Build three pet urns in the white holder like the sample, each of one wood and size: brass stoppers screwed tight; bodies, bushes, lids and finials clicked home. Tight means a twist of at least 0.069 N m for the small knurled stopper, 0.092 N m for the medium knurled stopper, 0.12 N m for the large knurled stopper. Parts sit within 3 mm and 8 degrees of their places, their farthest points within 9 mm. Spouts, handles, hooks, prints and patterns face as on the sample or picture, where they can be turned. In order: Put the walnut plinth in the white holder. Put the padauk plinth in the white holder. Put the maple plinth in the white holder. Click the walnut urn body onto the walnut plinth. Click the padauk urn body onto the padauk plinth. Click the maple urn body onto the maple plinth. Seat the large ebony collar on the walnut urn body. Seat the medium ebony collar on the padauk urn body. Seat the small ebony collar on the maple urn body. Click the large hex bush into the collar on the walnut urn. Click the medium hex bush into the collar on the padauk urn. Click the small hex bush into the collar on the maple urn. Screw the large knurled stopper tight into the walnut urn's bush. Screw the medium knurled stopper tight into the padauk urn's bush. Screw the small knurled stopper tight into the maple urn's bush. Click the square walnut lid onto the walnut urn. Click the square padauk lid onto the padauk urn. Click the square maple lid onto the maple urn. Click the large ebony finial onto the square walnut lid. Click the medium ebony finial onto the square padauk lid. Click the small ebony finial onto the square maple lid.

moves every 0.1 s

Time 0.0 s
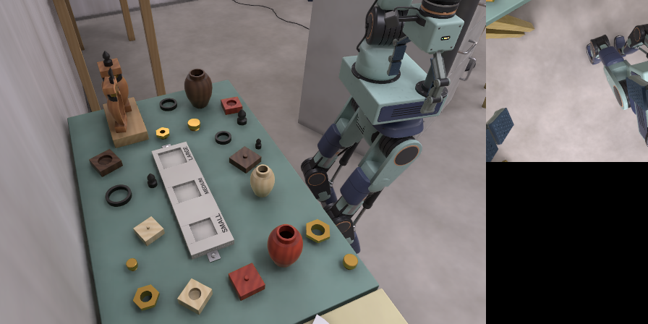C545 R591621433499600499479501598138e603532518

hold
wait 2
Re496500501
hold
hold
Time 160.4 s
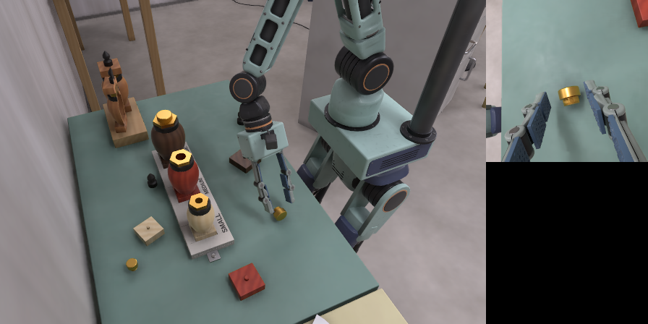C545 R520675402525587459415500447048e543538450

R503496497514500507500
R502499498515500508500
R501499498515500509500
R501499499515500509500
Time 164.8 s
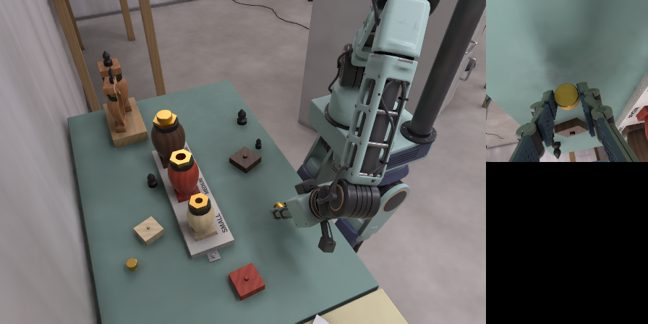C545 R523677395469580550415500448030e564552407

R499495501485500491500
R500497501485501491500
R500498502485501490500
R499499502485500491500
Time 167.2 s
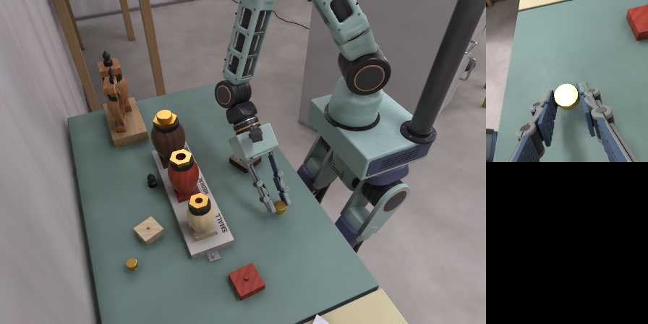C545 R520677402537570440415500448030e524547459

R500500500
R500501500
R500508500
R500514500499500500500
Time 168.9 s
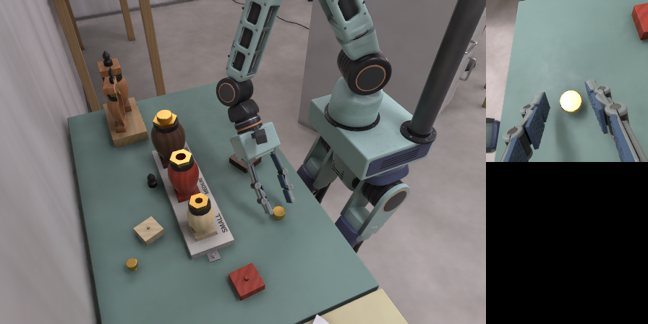C545 R520676402536576446417500444051e530543456

R501498499514492509500
R501498500513492510500
R501498500512492510500
R501498500512493511500
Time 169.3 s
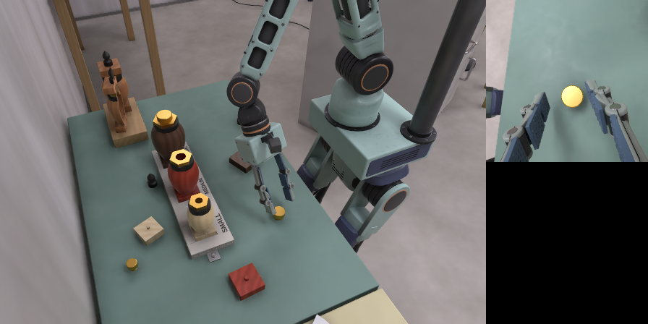C545 R521675402528591469426500433051e542539450

R501498500512493511500
R501498500512492511500
R501498499512492512500
R500498499512492512500
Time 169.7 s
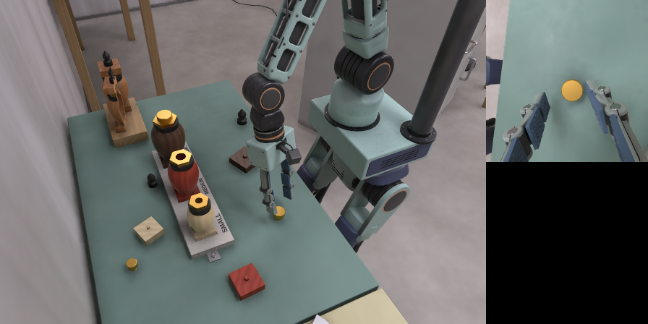C545 R521674401514598488434500425051e551536447

R501497499510493512500
R501497498508494511500
R501498498505497506500
R500500499502499502500
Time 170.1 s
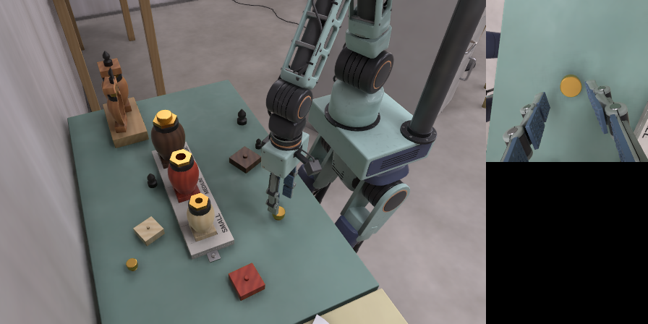C545 R521673400500600500441500420051e556535445

hold
hold
R499509498
R498518495
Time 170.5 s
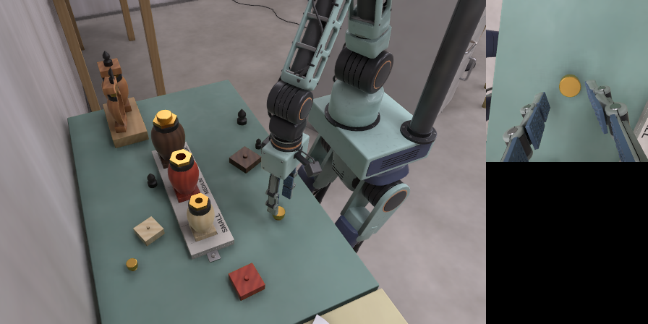C545 R521673400499600500441500419051e555536443

R498520496
R499516499
R500509501
hold
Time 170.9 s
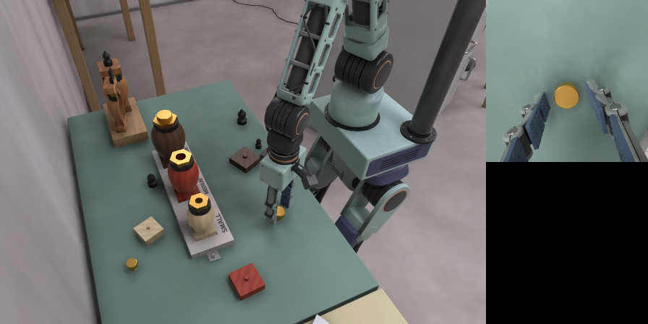C545 R521681399500600500441500419051e550538438

hold
R501500500500500500469
hold
hold
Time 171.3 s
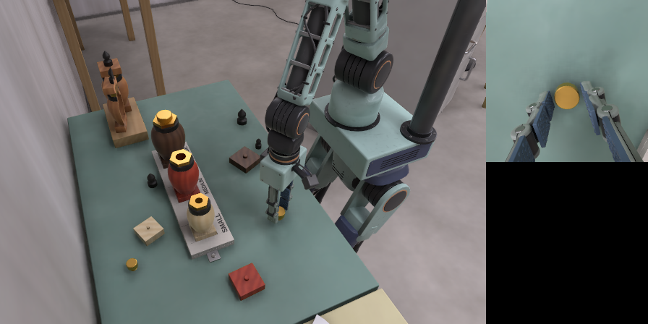C545 R521681399500600500441500419032e550538438

hold
hold
hold
hold
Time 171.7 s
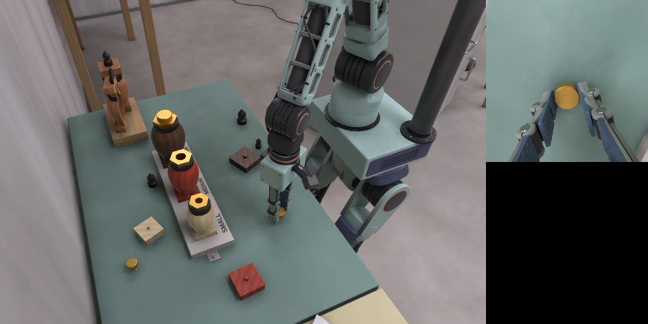C545 R521681399500600500441500419030e550538438

hold
R499490500
R498479500500499500500
R492466502500497500500
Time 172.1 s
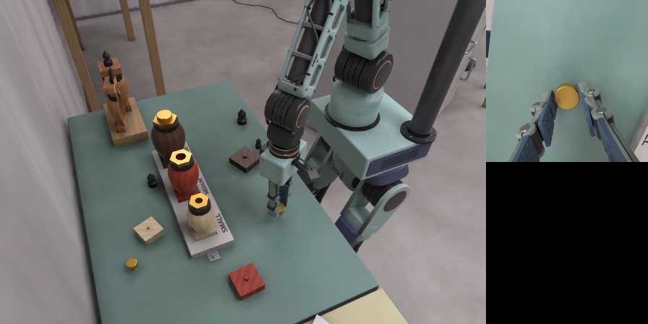C545 R520677399500600500441500419030e553537441

R483460505500495500500
R471461509500492499500
R463469512500489499500
R457474513500488500500
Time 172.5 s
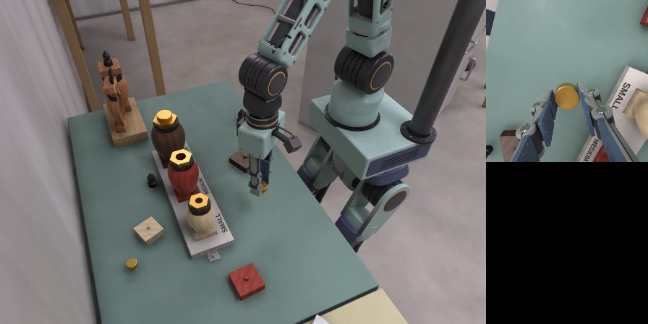C545 R506659403500600500453500412030e557534449

R456477514500489500500
R456478514500489501500
R455478514500488501500
R457478514500488500500
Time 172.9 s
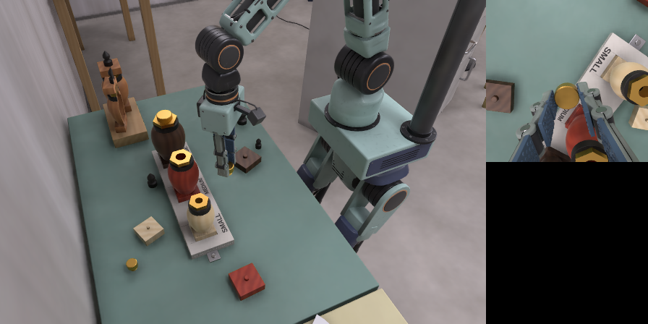C545 R489651408500600500467500406030e552535450

R456478514500489500500
R455477514500489501500
R457478513500490501500
R464483511500493501500
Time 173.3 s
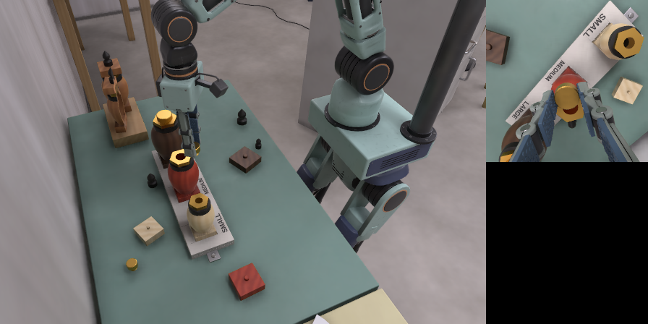C545 R468640415501600500484500401030e543538450

R472489509500496501500e486506496
R482499506
R491506503
R497507501500500500500
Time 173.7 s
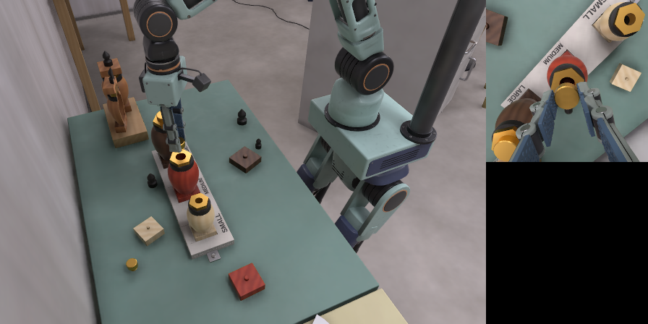C545 R461640417500600500487500401030e538540448

hold
R500500500
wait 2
R501505500
R502511499
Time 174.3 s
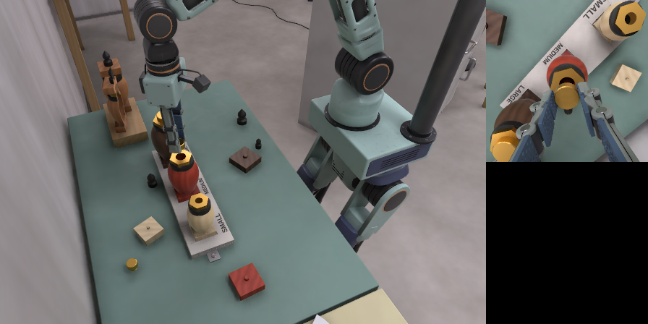C545 R461641417500600500487500401030e537541448

R501513499
R500511499
R500509500
R501508500
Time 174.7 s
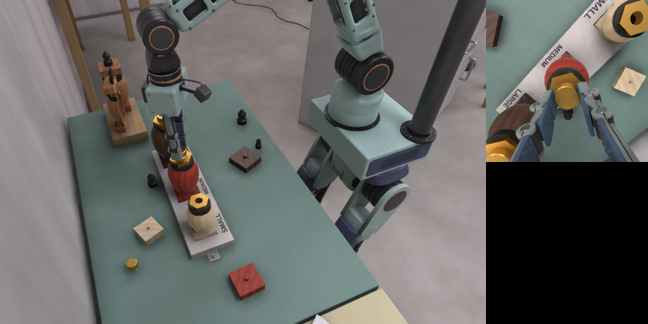C545 R462646417500600500487500401030e536542448

R500504500
hold
hold
R500500500
R500500500500500500500
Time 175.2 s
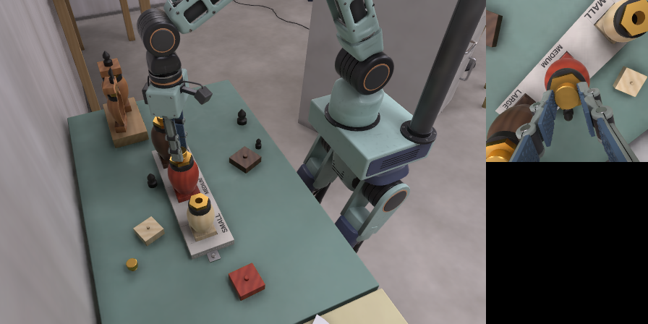C545 R462647417500600500487500401030e536542447

hold
hold
R500501500500523500505
R500502500500546501500
R500503500500554501500
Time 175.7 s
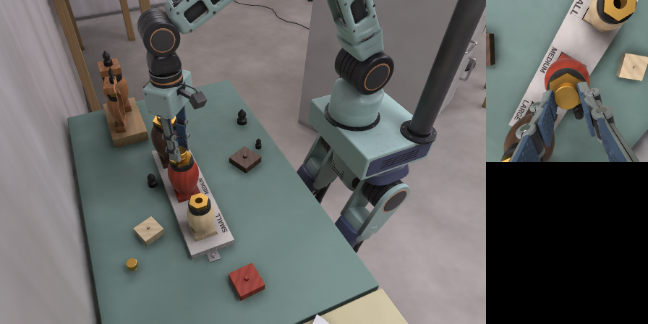C545 R462647417500600500455500411030e536541446

R500503500500554500500
R500503500500555500500
R500503500500555500500
R500503500500555500500
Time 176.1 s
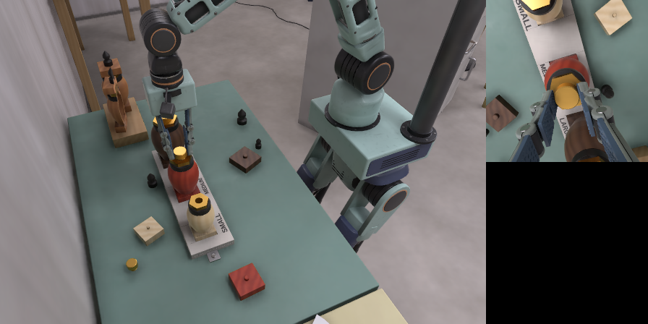C545 R462647417499600500404499473030e538541444

R500503499500555500500
R500503499500556500500e503502488
R500503499500556499500
R500503499501556499500
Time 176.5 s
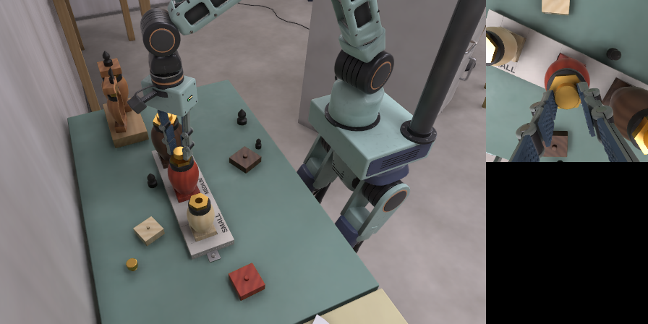C545 R462647417499600500415500553030e539542439

R500503499501555500500
R500503499500556500500
R500503500500556500500
R500503499500555499500
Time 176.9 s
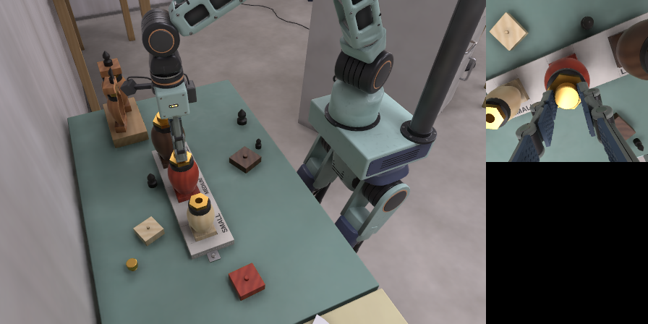C545 R462647417499600500482500598030e541543436

R500503499500555500500e503504485
R500503499500555500500
R500503499500556500500
R500503499500556499500
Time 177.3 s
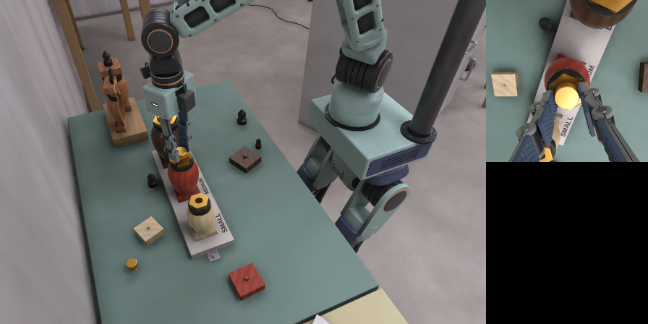C545 R462647417499600500560501580030e542544430

R500503499500556499500
R500503499500555500500
R500503499501555500500
R500503499501556499500e503509480
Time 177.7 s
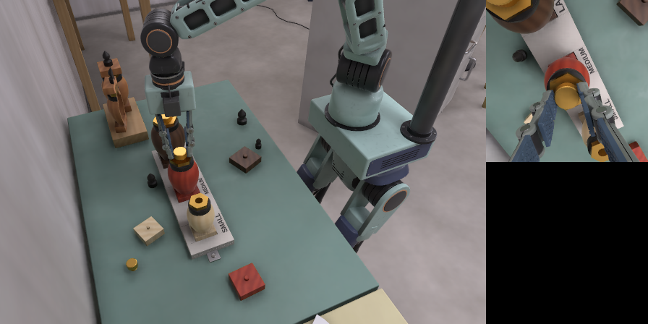C545 R462647417499600500598501519030e544546425

R500503499500555499500
R501503499500555499500
R501503499500551499500
R501502498500532499500
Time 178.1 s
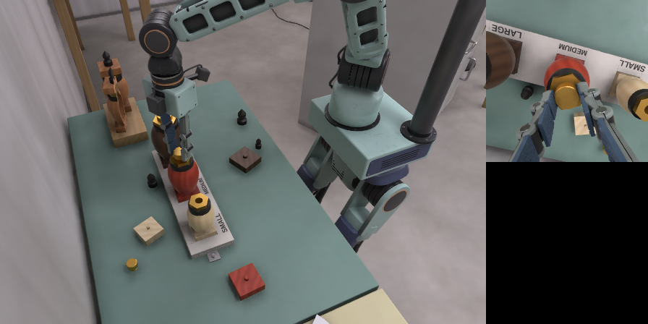C545 R462647417499600500575501434030e546549418

R501502499500511499500
R500502499
hold
R500500500500500500500
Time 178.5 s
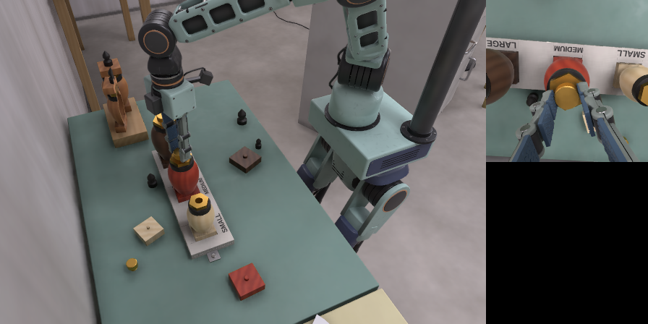C545 R462647417499600500568501427030e546550417

hold
hold
hold
R500501499500498500511
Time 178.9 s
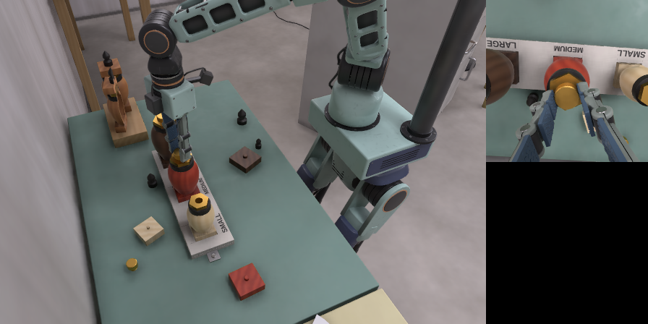C545 R462647417499600500568501427030e546550417

R500502499500493500500
R500502499500474499500
R500501500500455500500
R500500501499446500500
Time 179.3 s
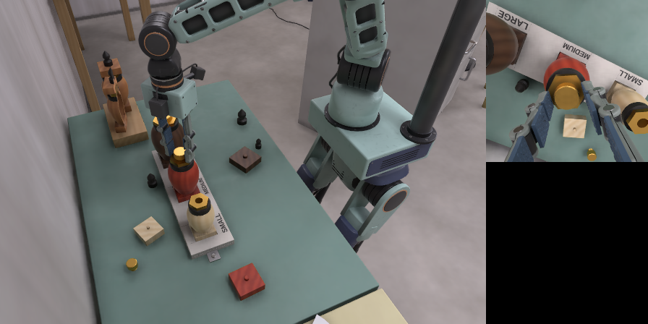C545 R462648416500600500594501466041e545548420

R501499500499445500500
R500499500500445500500
R500500500500445500500
R500499500500444500500
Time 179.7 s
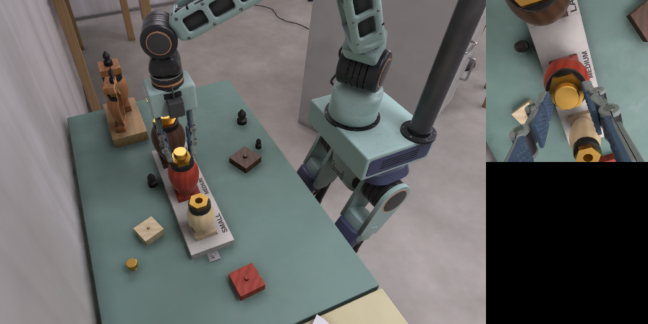C545 R462648416500600500592500538041e543545427

R500499500499445500500
R500499500499445500500
R500500500500445500500e498498509
R500500500500445500500
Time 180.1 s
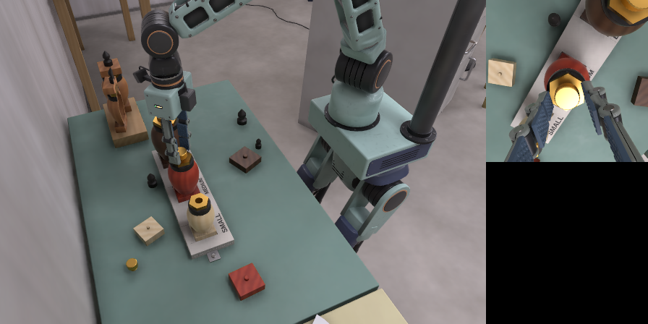C545 R462647416500600500525500597041e541543433

R500500500500445500500
R500500501499444500500
R500500500499445500500
R500499500500446500500
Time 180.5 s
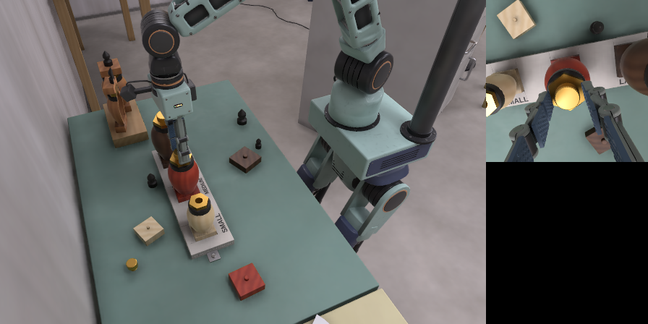C545 R462647417500600500454500589041e540542438

R500499500500444500500
R500500500500445500500
R500500500500445500500
R500500500499444500500
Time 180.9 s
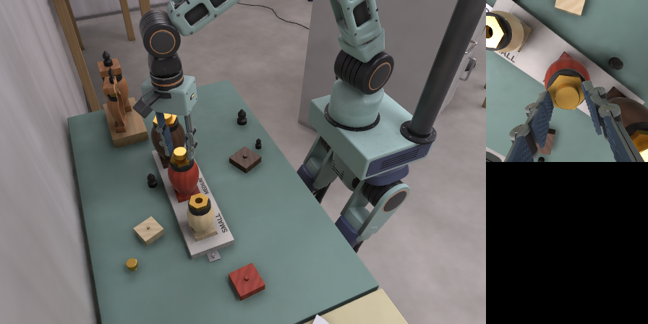C545 R462647416500600500401500515041e538542442

R500499500499444500500e498499505
R500499501500445500500
R500500500500447500485
R500500501500461500500
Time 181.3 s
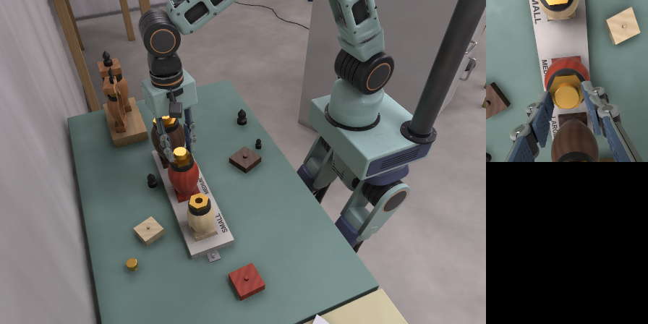C545 R462647417500600500420500440035e537542444

R500500500500479500500
R501500499500511500500
R500500500500540500500
R500500500500553500495
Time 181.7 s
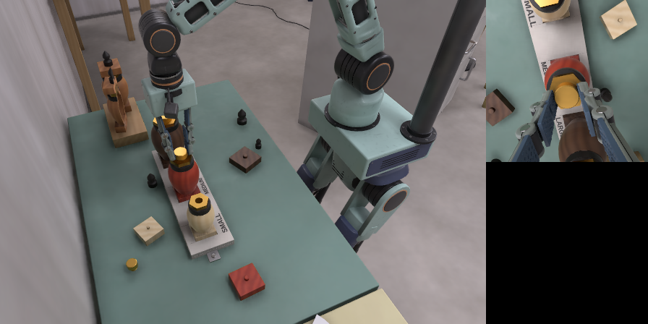C545 R462647417500600500411500455030e537542444

R500500499500556500500
R500500499500556500500
R500500500500555500500
R500500500500556500500
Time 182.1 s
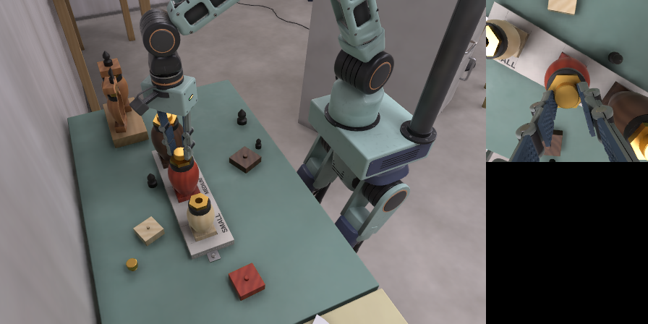C545 R462647417500600500411500546030e539542441

R500500500501556500500e504502488
R500500500501555500500
R500500499501555500500
R500500500500556500500
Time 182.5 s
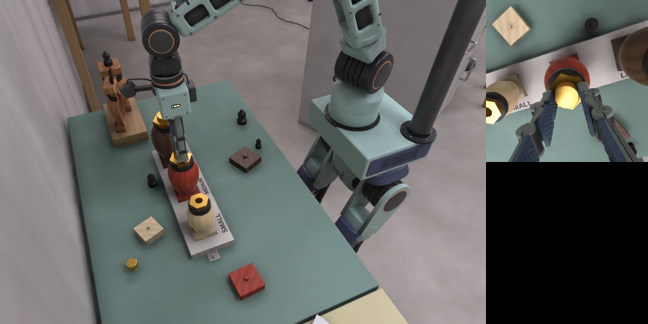C545 R462647416500600500464500593030e540542437

R500500500500555500500
R500500500500556500500
R500500500501556500500
R500500500501555499500e503504485
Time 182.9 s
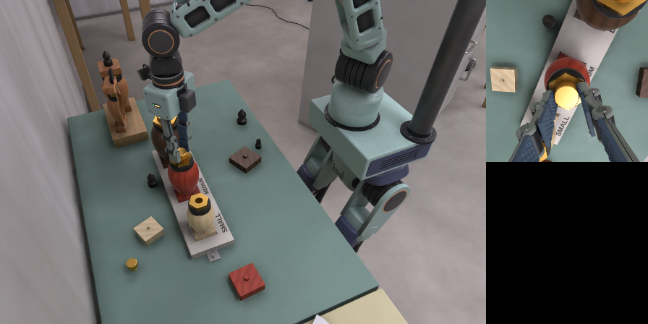C545 R462647416499600500554500584030e542543433

R500500500500556499500
R500500500500556500500
R500500500501555500500
R500500500501554499500
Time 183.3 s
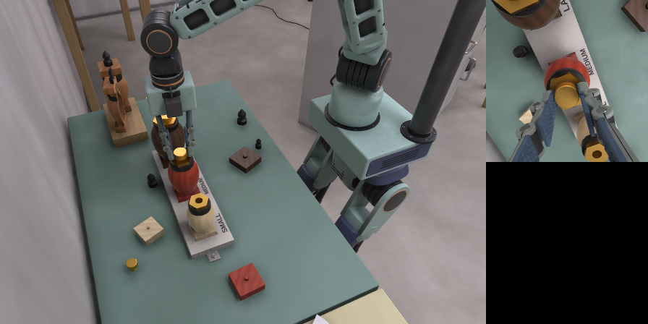C545 R462647416499600500599501516030e543545427

R500500500500556499500e503508481
R501500500500555500500
R501500499501551500500
R500500499500532499500
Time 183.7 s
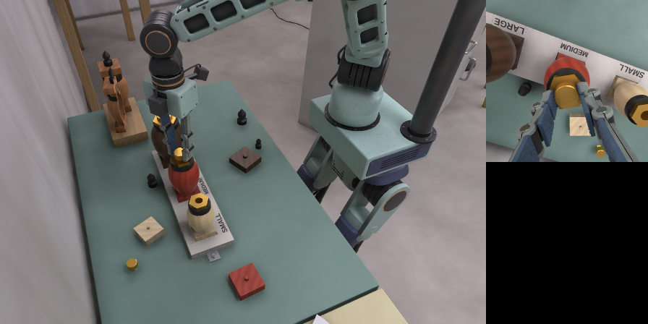C545 R462647417499600500585501448030e546548419

R500500500
hold
hold
R500500500500498499511
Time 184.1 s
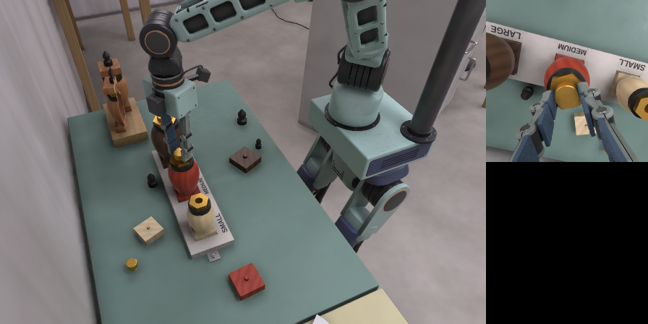C545 R462647417499600500580501440030e546549419

R500500500500493499500
R500500500500474500500
R500500501499455500500
R500500500499447500500
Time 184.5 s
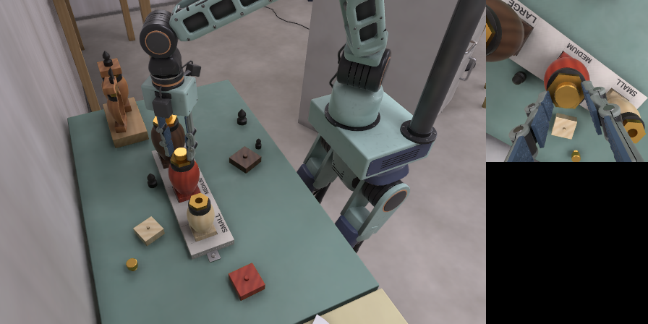C545 R462647417499600500599500483041e545547422

R500500500500445500500
R500500500500444500500
R500499500500444500500
R500500500500444500500
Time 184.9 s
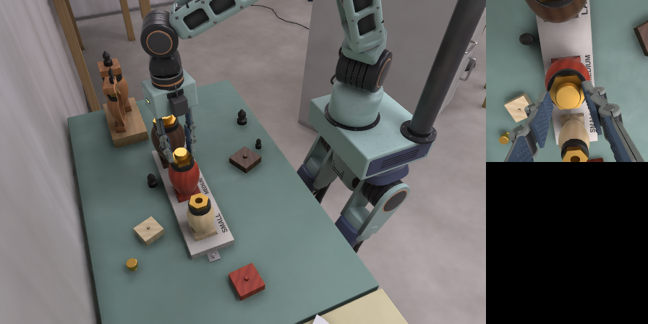C545 R462647417499600500584500554041e543544429

R500500500499445500500
R500500500499445500500e497498509
R500500501500446500500
R500500500500446500500
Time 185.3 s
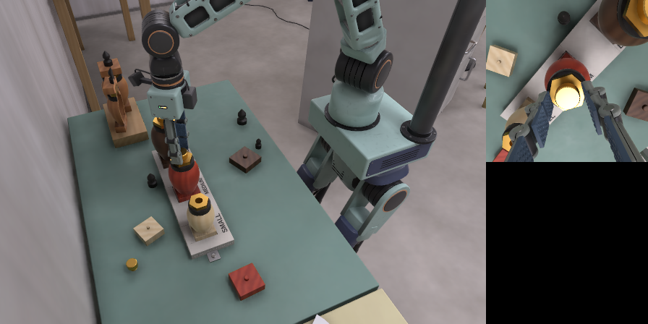C545 R462647417500600500507500600041e541543434

R500500500500445500500
R500500500500444500500
R500500500500444500500
R500500500500445500500
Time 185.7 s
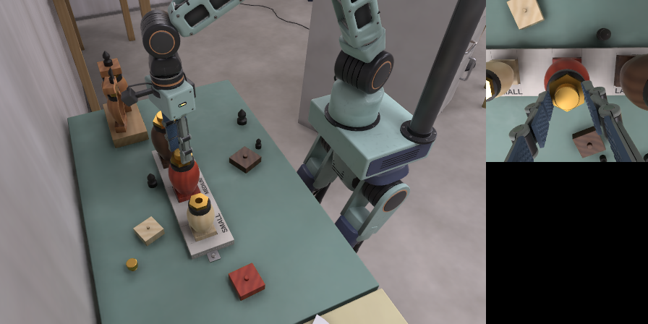C545 R462647417499600500430499572041e540542438

R500500500499446500500
R500500500499446500500
R500500501500444500500
R500500500500444500500
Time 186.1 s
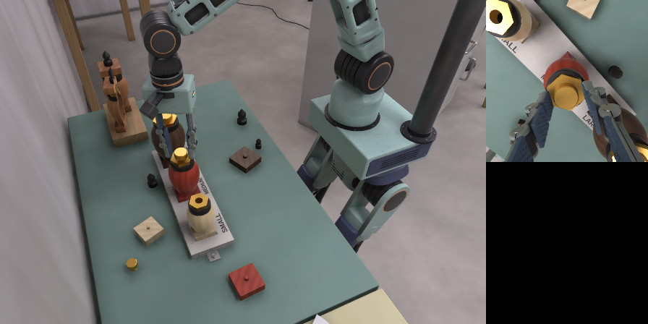C545 R462647417500600500400500498041e538542443

R500500500500445500500
R500500500500444500500
R500500500500447500485e499500504
R500499500500460500500
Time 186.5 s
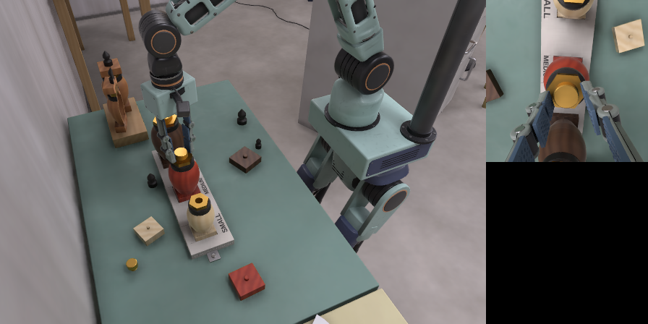C545 R462647417500600501431500427035e537542445

R501499499499479500500
R500500500499511500500
R500500500500540500500
R500500499501553500495
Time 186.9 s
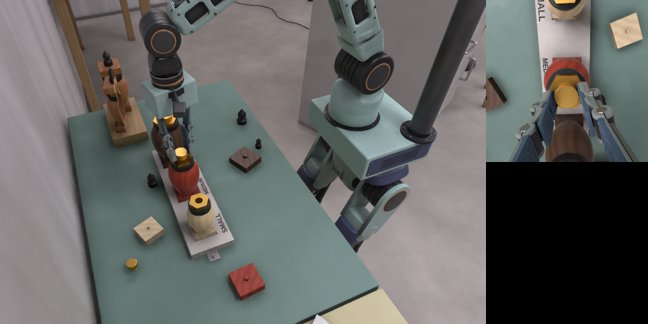C545 R462647417500600500414500449030e537542445

R500500500500556500500
R500500500500555500500
R500500500500555500500
R500500499501556500500
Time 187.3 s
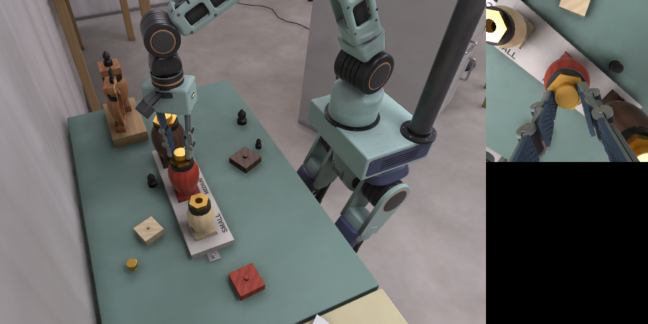C545 R462647417500600500404500529030e538542442

R500500499501556500500
R500500500500556500500e504502488
R500500500500555500500
R500500500500555500500
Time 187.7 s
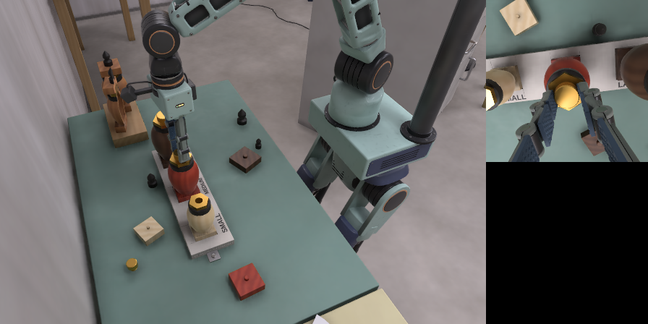C545 R462648417500600500457500590030e540542438

R500500500500556500500
R500500500500556500500
R500500500500555500500
R500500500500555500500
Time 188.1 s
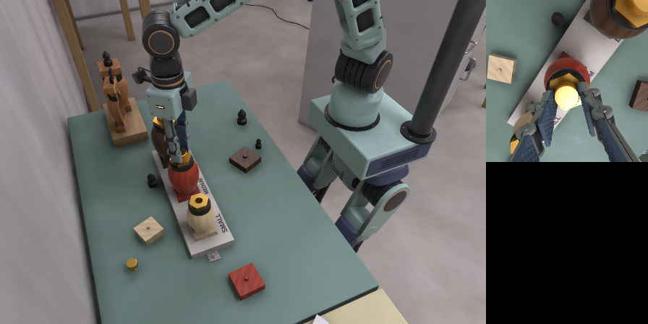C545 R462648417499600500539500592030e542543434

R500500500500556499500
R500500499500556499500e503505484
R499500500501555500500
R500500500501554500500
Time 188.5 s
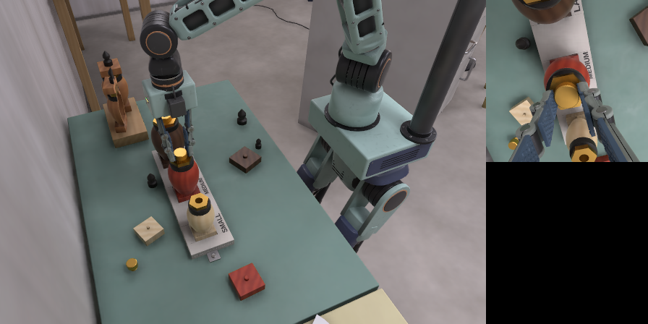C545 R462648416500600500594500533030e543545428

R500500500500556500500
R500500500500555500500
R500500500501551500500
R500500500500532499500
